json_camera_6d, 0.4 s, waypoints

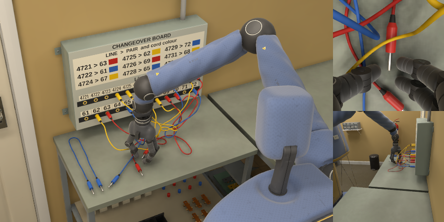R -101 181 1904, -5 80 60, 92 27 -29, 20, tips 0 -22 177, 15 20 178, -15 21 178. Base. Camera 1312, 3 -80 -60
{"arm": {"position": [-0.101, 0.181, 1.904], "rotation": [0.392, -0.539, 0.746, 0.919, 0.272, -0.286], "gripper": 0.020, "thumb": [0.000, -0.022, 0.177], "index": [0.015, 0.020, 0.178], "middle": [-0.015, 0.021, 0.178]}, "base": [0.000, 0.000, 0.000]}

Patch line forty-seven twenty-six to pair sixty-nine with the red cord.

{"arm": {"position": [-0.082, 0.159, 1.942], "rotation": [0.393, -0.539, 0.746, 0.918, 0.274, -0.286], "gripper": 0.020, "thumb": [0.000, -0.022, 0.177], "index": [0.015, 0.020, 0.178], "middle": [-0.015, 0.021, 0.178]}, "base": [0.000, 0.000, 0.000]}
